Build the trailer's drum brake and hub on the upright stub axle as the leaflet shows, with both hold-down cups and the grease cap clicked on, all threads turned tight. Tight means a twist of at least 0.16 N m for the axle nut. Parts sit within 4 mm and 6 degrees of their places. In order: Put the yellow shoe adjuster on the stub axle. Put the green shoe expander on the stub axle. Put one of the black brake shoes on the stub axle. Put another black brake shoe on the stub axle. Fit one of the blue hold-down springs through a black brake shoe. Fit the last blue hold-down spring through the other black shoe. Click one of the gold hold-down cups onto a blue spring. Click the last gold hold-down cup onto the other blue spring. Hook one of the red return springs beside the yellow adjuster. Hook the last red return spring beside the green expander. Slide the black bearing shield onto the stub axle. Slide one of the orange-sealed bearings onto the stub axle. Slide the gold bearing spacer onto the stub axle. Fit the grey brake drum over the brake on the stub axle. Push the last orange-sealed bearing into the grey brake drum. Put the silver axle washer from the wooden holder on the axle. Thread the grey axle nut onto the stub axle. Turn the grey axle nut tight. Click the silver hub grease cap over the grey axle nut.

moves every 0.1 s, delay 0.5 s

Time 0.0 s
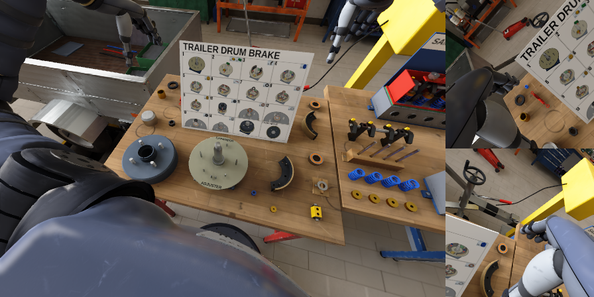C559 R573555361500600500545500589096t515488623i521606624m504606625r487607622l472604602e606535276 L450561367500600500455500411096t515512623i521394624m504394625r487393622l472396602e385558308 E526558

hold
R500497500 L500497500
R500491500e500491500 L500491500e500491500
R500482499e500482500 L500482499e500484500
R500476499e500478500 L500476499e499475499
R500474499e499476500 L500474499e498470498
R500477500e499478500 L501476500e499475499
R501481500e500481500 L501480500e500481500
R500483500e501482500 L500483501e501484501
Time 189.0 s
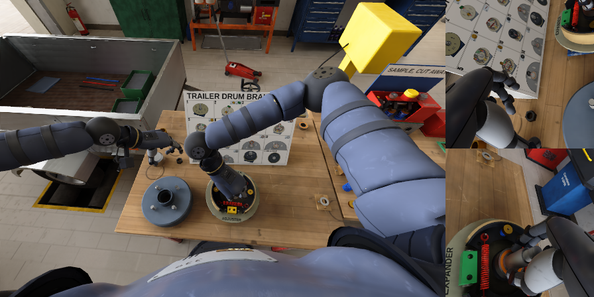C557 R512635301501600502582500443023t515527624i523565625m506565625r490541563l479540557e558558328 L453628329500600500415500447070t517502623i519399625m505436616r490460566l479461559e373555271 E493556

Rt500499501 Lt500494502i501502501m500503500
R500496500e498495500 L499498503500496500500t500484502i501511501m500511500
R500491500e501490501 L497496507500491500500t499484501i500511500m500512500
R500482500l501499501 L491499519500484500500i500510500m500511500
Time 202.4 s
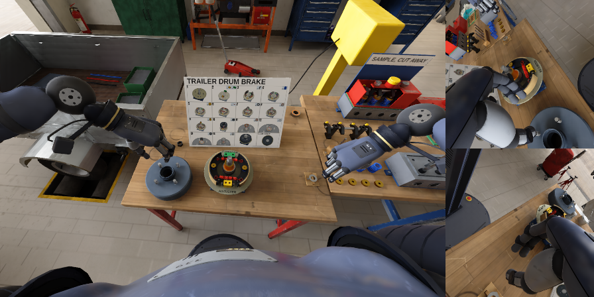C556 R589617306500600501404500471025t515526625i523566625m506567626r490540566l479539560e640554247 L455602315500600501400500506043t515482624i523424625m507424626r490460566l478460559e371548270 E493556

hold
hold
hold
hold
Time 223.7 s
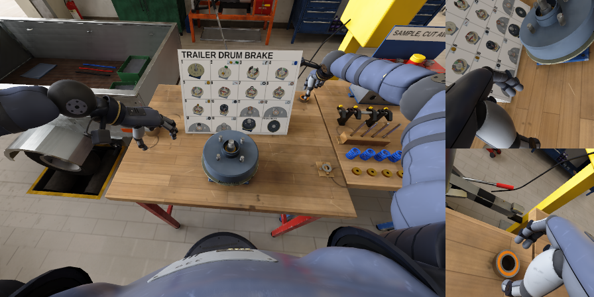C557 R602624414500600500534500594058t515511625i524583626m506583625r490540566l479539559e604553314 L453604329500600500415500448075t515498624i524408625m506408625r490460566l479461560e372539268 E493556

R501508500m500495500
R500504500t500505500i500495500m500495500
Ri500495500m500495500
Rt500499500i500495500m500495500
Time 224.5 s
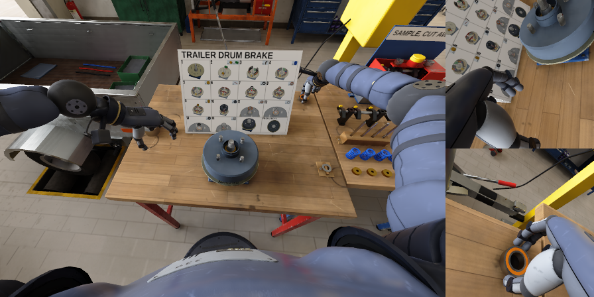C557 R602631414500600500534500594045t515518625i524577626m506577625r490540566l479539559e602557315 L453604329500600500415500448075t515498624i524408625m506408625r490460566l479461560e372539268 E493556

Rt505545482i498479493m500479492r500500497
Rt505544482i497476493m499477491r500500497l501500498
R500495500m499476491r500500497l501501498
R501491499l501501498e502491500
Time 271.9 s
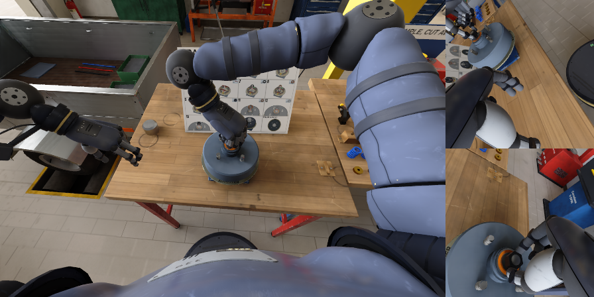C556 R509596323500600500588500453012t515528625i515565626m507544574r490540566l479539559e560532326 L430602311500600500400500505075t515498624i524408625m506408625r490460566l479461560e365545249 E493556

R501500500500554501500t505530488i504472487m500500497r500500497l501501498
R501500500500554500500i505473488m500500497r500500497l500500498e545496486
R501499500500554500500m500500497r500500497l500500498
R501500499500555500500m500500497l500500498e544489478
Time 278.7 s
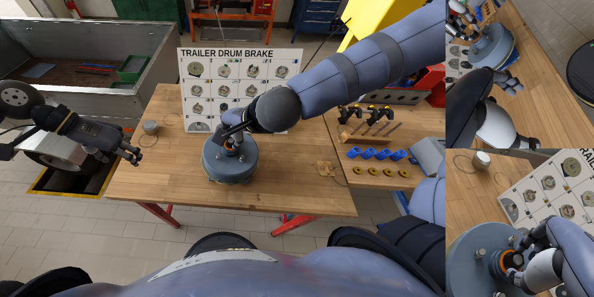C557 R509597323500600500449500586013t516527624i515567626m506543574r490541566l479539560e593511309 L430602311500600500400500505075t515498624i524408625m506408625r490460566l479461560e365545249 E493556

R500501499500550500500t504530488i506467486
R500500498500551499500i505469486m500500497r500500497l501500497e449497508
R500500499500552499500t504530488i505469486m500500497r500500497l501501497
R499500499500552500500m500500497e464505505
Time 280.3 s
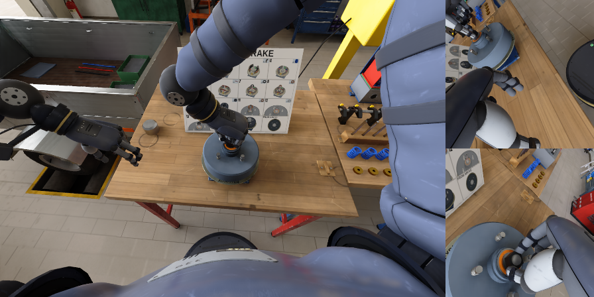C557 R509597323500600500600500501008t517530624i516563626m506544565r490541557l479540552e540497306 L430602311500600500400500505075t515498624i524408625m506408625r490460566l479461560e365545249 E493556

R500500500t502497500i498503500
Rt501497500i498504500
Rt500495500i498505499m500500504r500498503l501500502
Rt499497500m500500506r499499506l501498503
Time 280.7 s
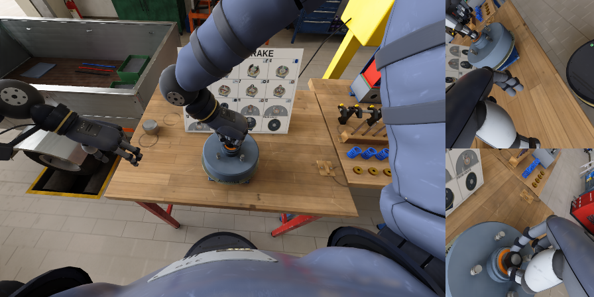C556 R509597323500600500600500501009t514530624i522563626m506544564r490542556l478541551e540497306 L430602311500600500400500505075t515498624i524408625m506408625r490460566l479461560e365545249 E493556

Ri499502499m500500506l501499505
Rm500500506r499500503
R500500500500498500500r500500502l500500502
R500500499500487500500i500499500r500500502l500500502e508503505
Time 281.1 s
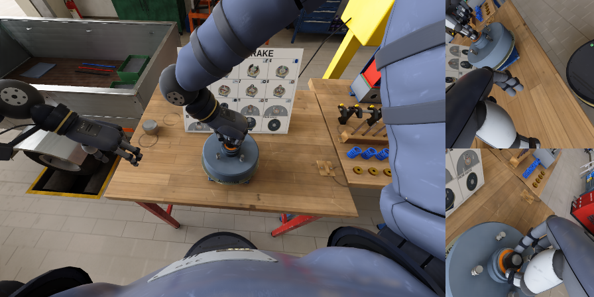C556 R509597323500600500600500501014t516526624i516568626m506544564r491542557l478540552e540497306 L430602311500600500400500505075t515498624i524408625m506408625r490460566l479461560e365545249 E493556

R501500500500473500500m500500502r500500502e519508512
R502500500500458500500r500500502l500500502e528510514
R502500500500448500500r500500502e538518519
R500500500500444500500e548526522
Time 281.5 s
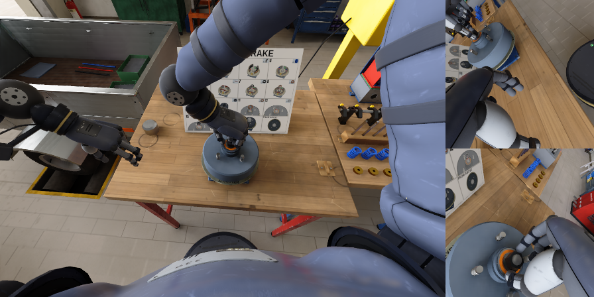C557 R509597323500600500600500501018t516524624i515571625m506543572r490540562l479539557e540497306 L430602311500600500400500505075t515498624i524408625m506408625r490460566l479461560e365545249 E493556

R500500501500443501500e552525516
R500500501500443501500
R500500501501444501500
R500500500501443500500e559507488
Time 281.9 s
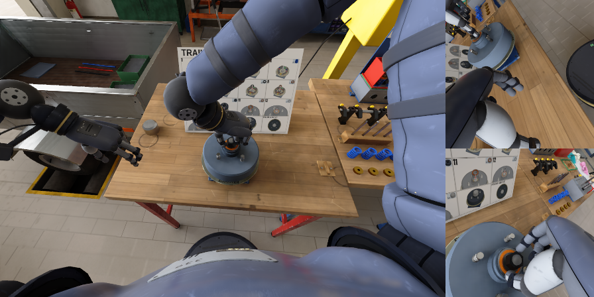C557 R509597323500600500587500549018t515523624i515570625m506543574r490540565l478539559e547500310 L430602311500600500400500505075t515498624i524408625m506408625r490460566l479461560e365545249 E493556

R500500500500443500500
R501499500500447500500e556511480
R501500501500452501500
R500500501499458501500e527501483
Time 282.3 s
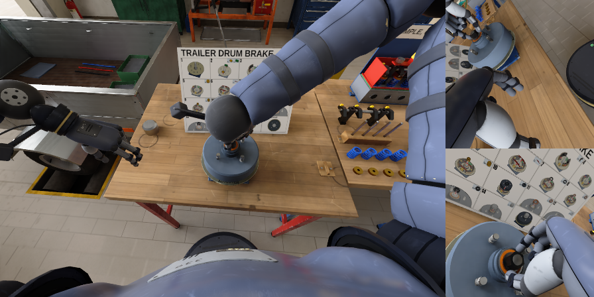C557 R509597323500600499520501598018t515523624i515570625m506543574r490540566l478539559e569509316 L430602311500600500400500505075t515498624i524408625m506408625r490460566l479461560e365545249 E493556

R500500501499467501500
R499499501500473501500
R499499501500475500500
R500500502500475500500e506509501
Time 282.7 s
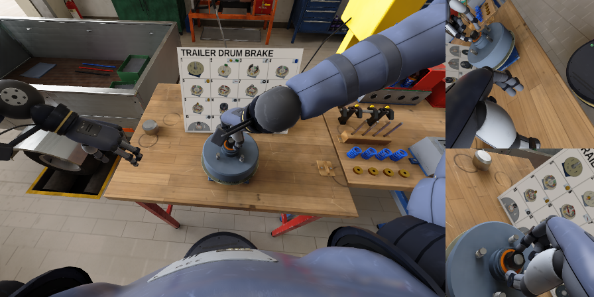C557 R509597323501600500442501581018t515523624i515570625m506543574r490540566l478539559e594513310 L430602311500600500400500505075t515498624i524408625m506408625r490460566l479461560e365545249 E493556

R500500502501474501500e516534507
R501500501500472501500e518548511
R501500500500471500500e512548512
R500500499500470500500e503545513
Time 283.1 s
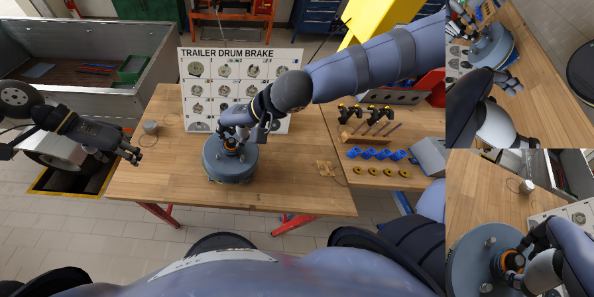C557 R509597323500600500410501544018t515523624i515570625m506543574r490540566l478539559e602512304 L430602311500600500400500505075t515498624i524408625m506408625r490460566l479461560e365545249 E493556

R499501500500463500500e493548517
R500501500500452500500
R500501500500446500500
R499500500500443500500
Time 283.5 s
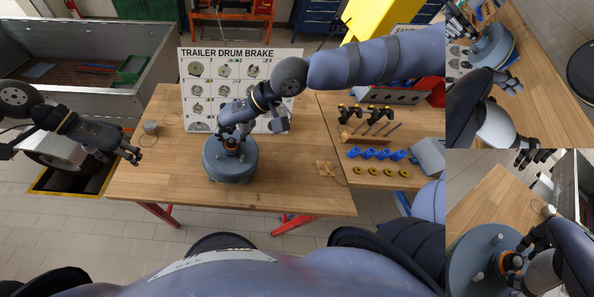C557 R509597324500600500400500505018t515523624i515570625m506543574r490540566l478539559e606523306 L430602311500600500400500505075t515498624i524408625m506408625r490460566l479461560e365545249 E493556

R499500500500442500500
R499500500501442500500e450498520
R500500500501442500500e450491516
R500499499501443499500e452491512
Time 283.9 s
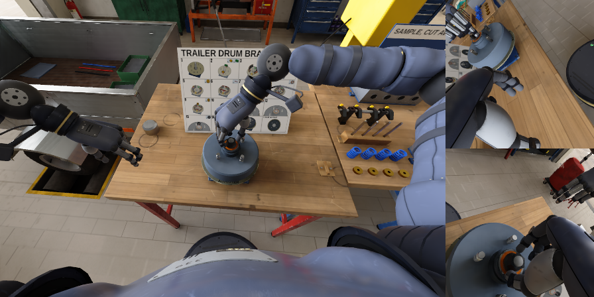C557 R509597323500600500416500446018t515524624i515570625m506543574r490540566l478539559e604543314 L430602311500600500400500505075t515498624i524408625m506408625r490460566l479461560e365545249 E493556

R500500500501448499500e458482507
R501500500501455499500e467466501
R501500500501469499500t500504500i500496500e476471499
R501500500501485499500
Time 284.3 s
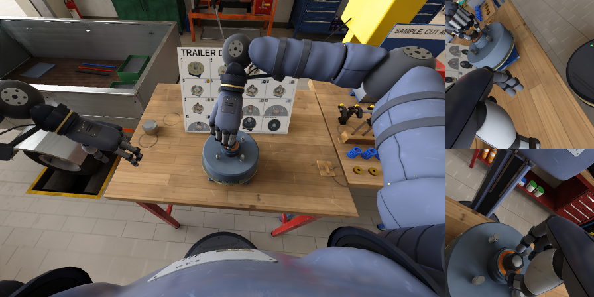C557 R509597323499600500487499401018t515524624i515570625m506543574r490540566l478539559e585546323 L430602311500600500400500505075t515498624i524408625m506408625r490460566l479461560e365545249 E493556

Ri500496500
R501500501500501500500t500503500i500496500
R500500501500512500500i500496500
R500500500501524500500t500498500i500496500e515499498
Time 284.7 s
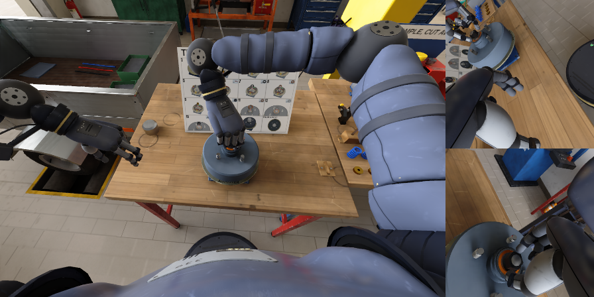C557 R509597323500600499557500418018t515524624i515570625m506543574r490540566l478539559e568538327 L430602311500600500400500505075t515498624i524408625m506408625r490460566l479461560e365545249 E493556

R501500500501537500500t500501500i500497499
R501500500500547500500t501513496i502486495m500500498r500500498l501500499e534500494
R500500501500552501500t503526491i504476490m500500497r500500497l501500497
R500500501500553501500t504531488i505472488e543499488
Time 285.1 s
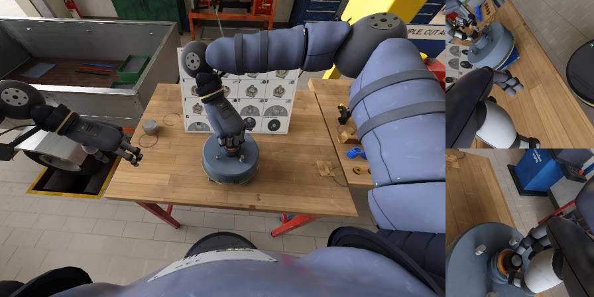C557 R509597323500600499560499420012t515527624i515565625m506543574r490540566l478539559e565535326 L430602311500600500400500505075t515498624i524408625m506408625r490460566l479461560e365545249 E493556

R501500500500553501500m500500497r500500497
R501499500500553500500m500500497r500500497l501501498e544491480
R501499500500553500500m500500497l501501498
R501500499500553500500t504528489m500500497r500500497l501501498e537482475
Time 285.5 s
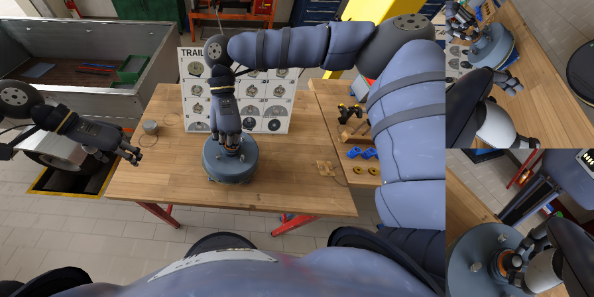C557 R509597323501600500504500400011t515528624i515563625m506543573r490540565l479539559e574535325 L430602311500600500400500505075t515498624i524408625m506408625r490460566l479461560e365545249 E493556

R501500499501550501500m500500497l500500498
R501499499501545501500m500500497r500501497l500500498e516470478
R501499499500539500500
R501500498500529500500m500500497r500501498l500501498
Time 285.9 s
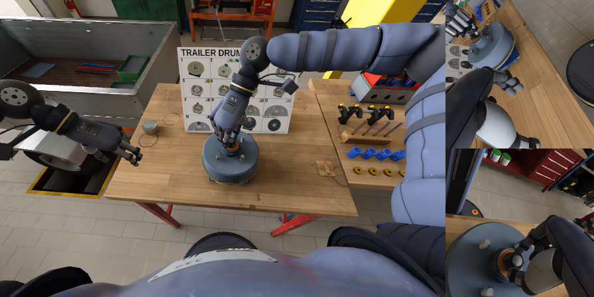C557 R509597324501600500431501428009t515529623i515563625m507543570r490540561l479539556e593534318 L430602311500600500400500505075t515498624i524408625m506408625r490460566l479461560e365545249 E493556

R500500498501519500500e489467489
R500499498501515500500e481463490
R500500498501514499500m500501499r499501499l500501499e473458489
R500500499500514499500
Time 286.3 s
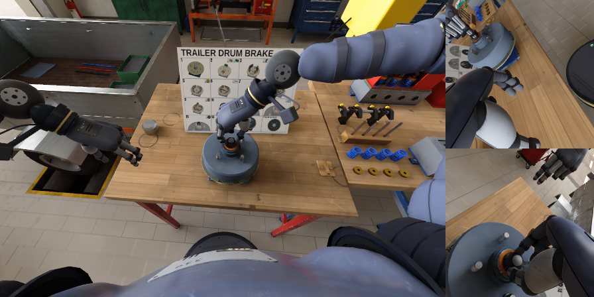C557 R509597324500600500400500492009t515530623i515563625m507543566r490541559l479540553e604524309 L430602311500600500400500505075t515498624i524408625m506408625r490460566l479461560e365545249 E493556

R501499498500514499500e475470489
R501500498500514499500m500501499r500501499e489487495
R501501497500520499500e513517507
R501500498500529499500e526539516
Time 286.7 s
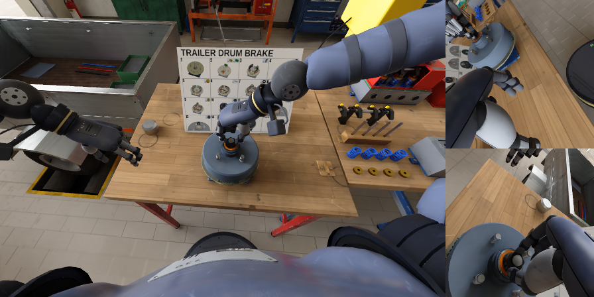C557 R509597324499600500403499522009t515529623i515563625m507543564r490541557l479541551e600510303 L430602311500600500400500505075t515498624i524408625m506408625r490460566l479461560e365545249 E493556

R501500500501534500500e518542520
R501500500501540500500
R501499499501546499500
R500499499501550499500
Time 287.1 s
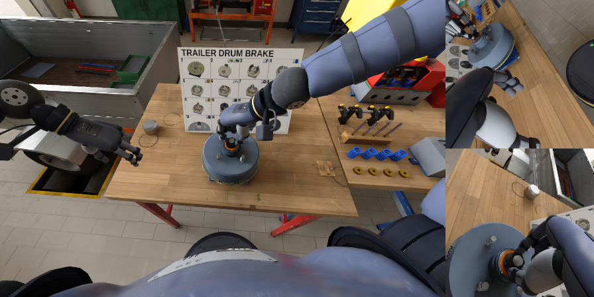C557 R509597323500600499410501544009t514530623i515563625m507545563r490542556l478542551e591498300 L430602311500600500400500505075t515498624i524408625m506408625r490460566l479461560e366545249 E493556

R500500499501553499500e443491519
R500499499501554499500
R500499499500553498500e443495510
R500499499500553499500
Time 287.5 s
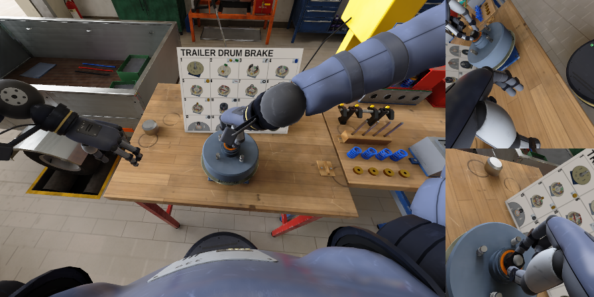C557 R509597323499600499447501585009t515530623i515563625m507545562r490543556l478542551e596512307 L430602311500600500400500505075t515498624i524408625m506408625r490460566l479461560e365545249 E493556

R500499498500553499500e459504505
R500499498500552499500
R500499498500550499500e472499499
R500500498499546499500e462471479
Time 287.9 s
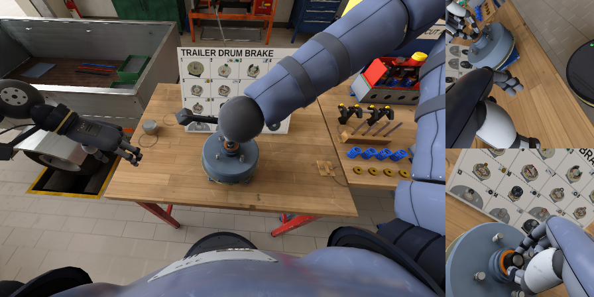C557 R509597324499600500523501597009t516530623i515563625m507545562r490543556l478542551e575510315 L430602311500600500400500505075t515498624i524408625m506408625r490460566l479461560e365545249 E493556

R500500498499541499500e451454461
R500499498501532500500e459465465
R500499499501516501500
hold
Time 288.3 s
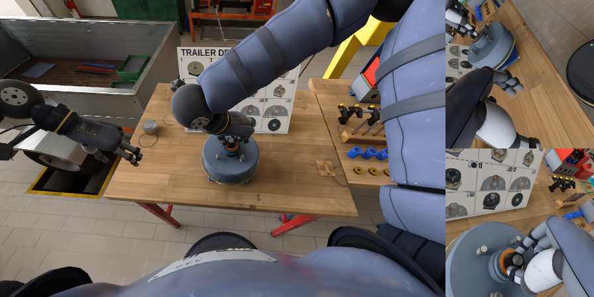C557 R509597323500600500586500551009t516530623i515563625m507545562r490543556l478542551e557511318 L430602311500600500400500505075t515498624i524408625m506408625r490460566l479461560e365545249 E493556

Rt500526490i505471487
hold
hold
hold
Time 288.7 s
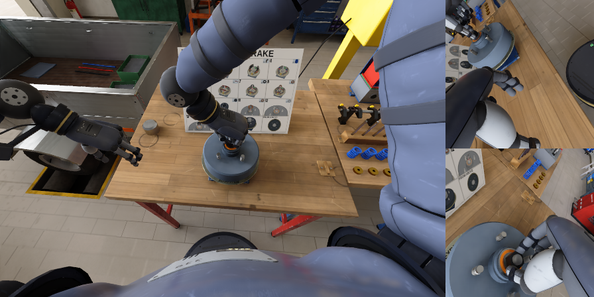C556 R509597324501600501600499499009t517531623i515564625m507545562r490543556l478542551e540497306 L430602311500600500400500505075t515498624i524408625m506408625r490460566l479461560e366545249 E493556

hold
R500499499
hold
hold
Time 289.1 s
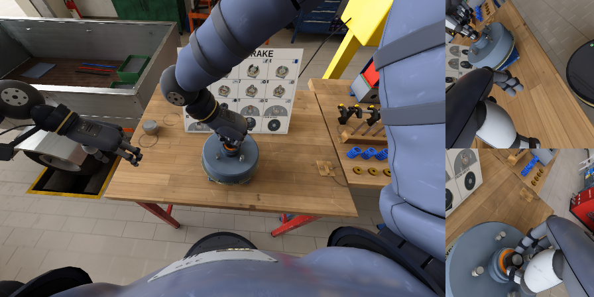C557 R509597323500600500600500498009t517530623i518563625m507545562r490543556l478542551e539497306 L430602311500600500400500505075t515498624i524408625m506408625r490460566l479461560e365545249 E493556

Rt501515495i500484494
Rt500501500i500498500
Rt500499500i500501500
Rt500498500i501502500
Rt500497500i501503500
hold
